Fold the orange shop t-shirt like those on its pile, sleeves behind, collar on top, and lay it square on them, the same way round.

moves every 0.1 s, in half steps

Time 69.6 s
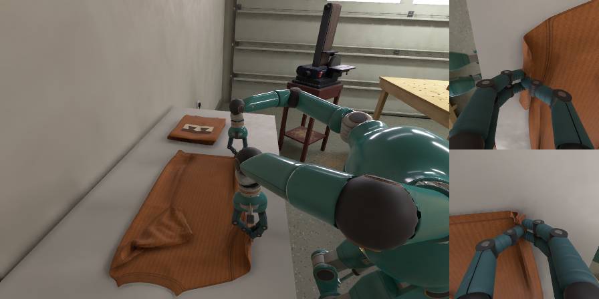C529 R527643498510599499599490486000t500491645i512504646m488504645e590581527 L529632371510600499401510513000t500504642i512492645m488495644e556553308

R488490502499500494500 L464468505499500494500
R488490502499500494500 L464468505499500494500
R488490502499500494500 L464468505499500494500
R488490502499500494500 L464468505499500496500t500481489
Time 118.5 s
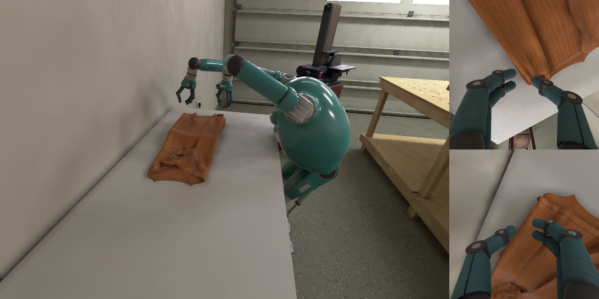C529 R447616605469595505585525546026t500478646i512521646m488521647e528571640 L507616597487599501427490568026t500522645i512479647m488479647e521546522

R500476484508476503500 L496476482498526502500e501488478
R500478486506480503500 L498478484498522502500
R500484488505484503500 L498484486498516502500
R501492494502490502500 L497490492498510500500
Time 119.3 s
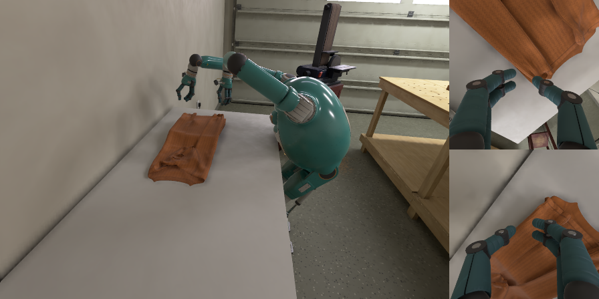C529 R447610601466594505574524563026t500478646i512521646m488521647e528569639 L506610592485599502443490582026t500522645i512479647m488479647e521544517

hold
B500501500
B500504500
B500508500
B500512500
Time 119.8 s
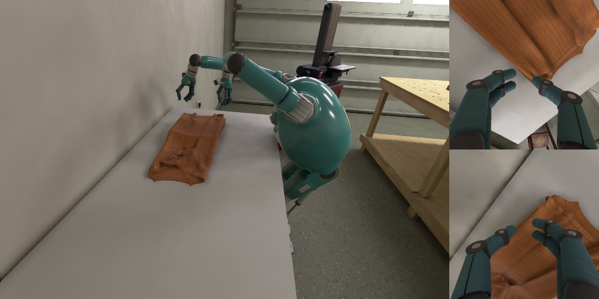C529 R447610600466594504574524563026t500478646i512521646m488521647e528569638 L506610592485599502443490582026t500522645i512479647m488479647e521544515

B500515500
B500518500
L500500500 B500521500
B500523500
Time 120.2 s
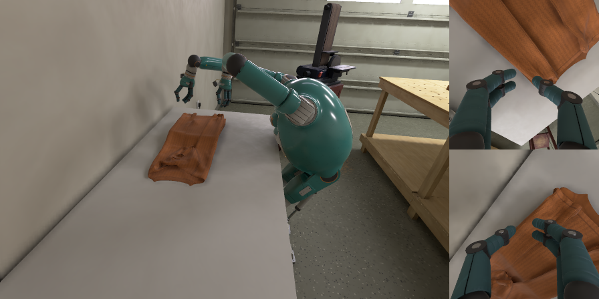C529 R446610592466594504574524563026t500478646i512521646m488521647e527569630 L505610583485599502443490582026t500522645i512479647m488479647e520544508

B500526500
B500528500
B500531500
B499533500
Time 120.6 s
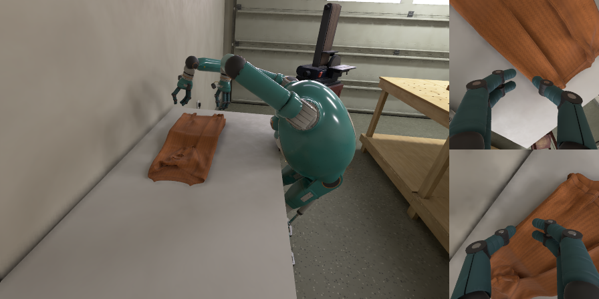C529 R444610579466594504574524563026t500478646i512521646m488521647e525569618 L503610571485599502443490582026t500522645i512479647m488479647e518544496

B499534500
B500536500
B500537499
B500538499
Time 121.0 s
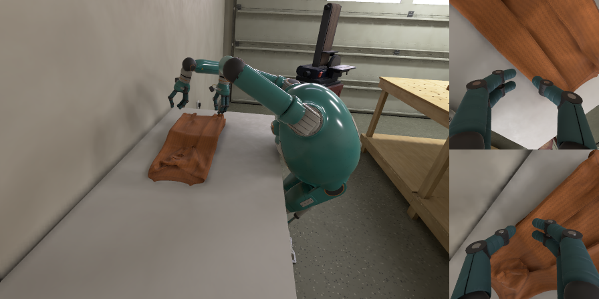C529 R443610566466594505574524563026t500478646i512521646m488521647e523569602 L502610558485599502443490582026t500522645i512479647m488479647e516544480

B500538500
B500539500
B500539500
B500538500
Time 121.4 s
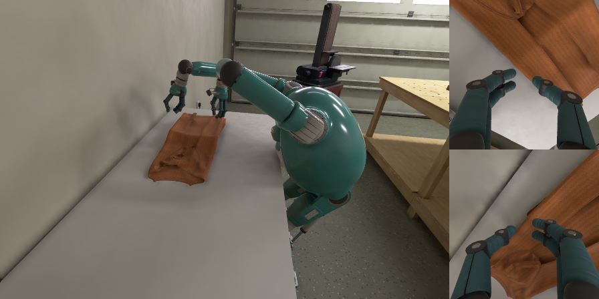C529 R440610547466594505574524563026t500478646i512521646m488521647e521569585 L499610539485599502444490582026t500522645i512479647m488479647e514544463

B500537500
B500537500
B499536500
B499535500
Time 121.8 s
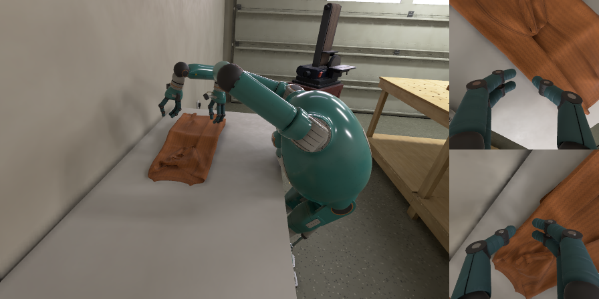C529 R438610531466594505574524563026t500478646i512521646m488521647e519569569 L497610523485599502443490582026t500522645i512479647m488479647e512544447

B500533500
B500531500
B500529500
B500527500
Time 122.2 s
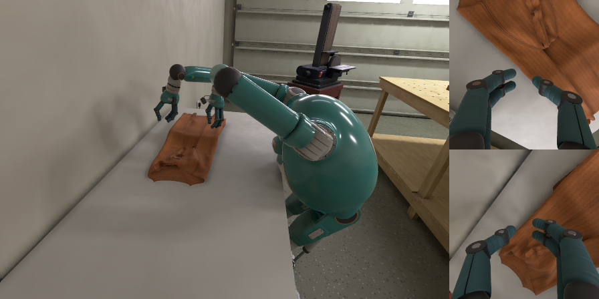C529 R436610519466594505574524563026t500478646i512521646m488521647e517569556 L496610510485599502443490582026t500522645i512479647m488479647e510544433

B500524500
B500521500
B500519499
B500515499
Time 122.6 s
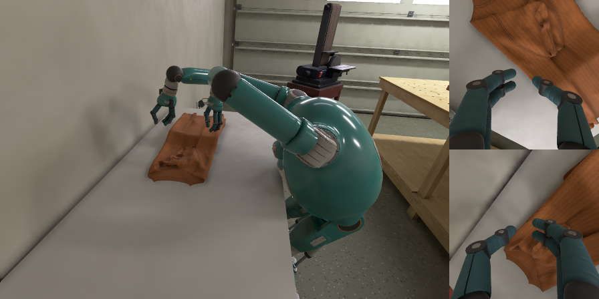C529 R435610508466594505574524563026t500478646i512521646m488521647e516569546 L494610499485599502444490582026t500522645i512479647m488479647e509544424

B500512500
B500509501
B500506500
hold
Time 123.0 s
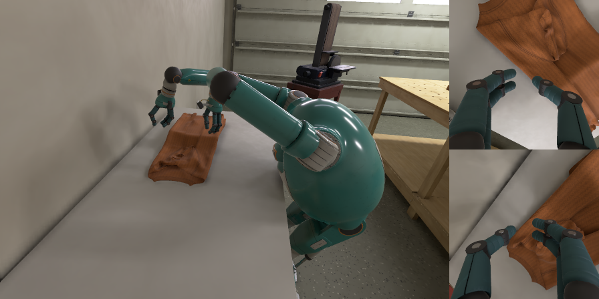C529 R434610504466594505574524563026t500478646i512521646m488521647e515569542 L494610495485599502444490582026t500522645i512479647m488479647e508544420

hold
hold
R499506490502494500500t500497500i500503500m500503500 L499506490498506500500t500503500i500497500m500497500
R499510478504488499500 L497510478498512500500
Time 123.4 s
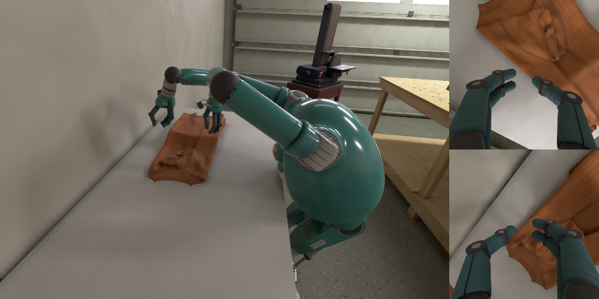C529 R434610504466594505574524564026t500478646i512521646m488521647e515569542 L494610495485599502444490582026t500522645i512479647m488479647e508544419

R500514470506486501500 L496514470498516502500m500498500
R499516466508482501500 L495516468496518503500
R499520464508480501500 L495520464496520501500
R496522460508478499500 L494520460496522501500
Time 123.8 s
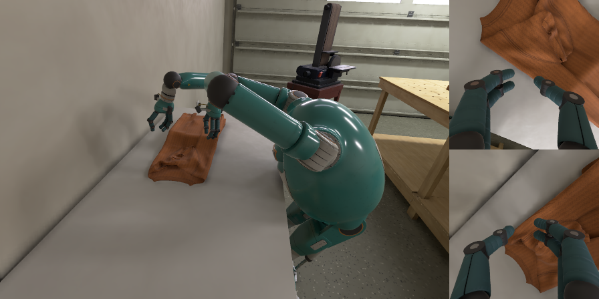C529 R434614496465593505564520574032t500475646i512524646m488524647e514570537 L493614488484599502457491590032t500525646i512476647m488476647e506546413

R498522456510476499500 L494522456496526503500
R497522454510476501500 L493524454494528503500
R497522454510476503500 L493524454494526503500
R497524454510474501500 L493524454494526503500
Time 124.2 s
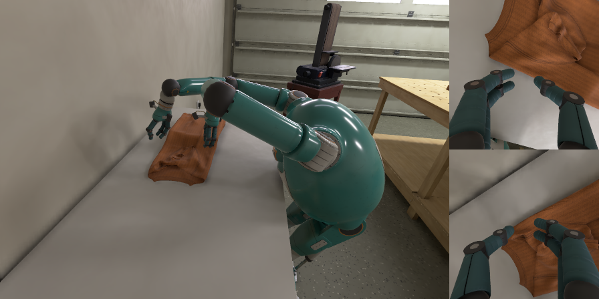C529 R433619486464593506549514586032t500475646i512524646m488524647e512572530 L491619478483598502476494597032t500525646i512476647m488476647e504548403

R497524452510474501500 L491524453494526503500
R497524452510474501500 L491524453496526501500
R498524456510476501500 L494522456496526501500e502508457
R498520460510478501500 L494520460496524503500
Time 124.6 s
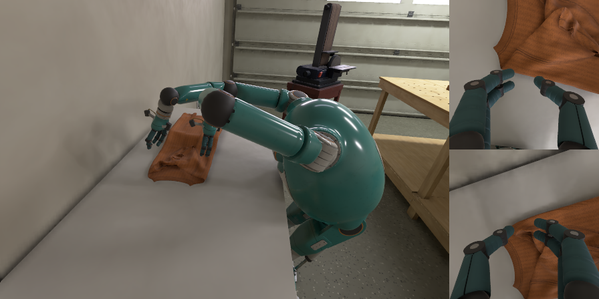C529 R433624477463593506533508594032t500475646i512524646m488524647e512575522 L490624469482598503493496600032t500525646i512476647m488476647e504551394

R499518462508480501500 L495518462496522503500
R497516466506482501500 L495518464496520501500
R498516472506484499500 L496516472496516501500
R499512478506486499500 L497512478496512503500
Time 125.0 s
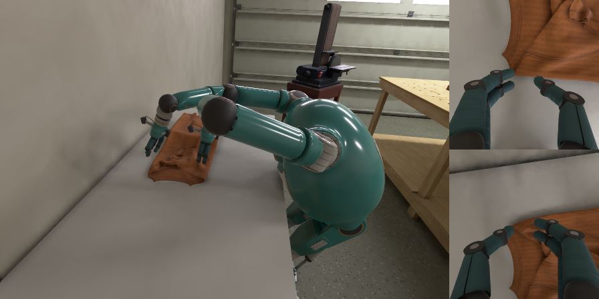C529 R433628468462592505517501598032t500475646i512524646m488524647e512577514 L488628461481598503511499599032t500525646i512476647m488476647e505553386

R500506486 L498506486498508502500
hold
hold
hold
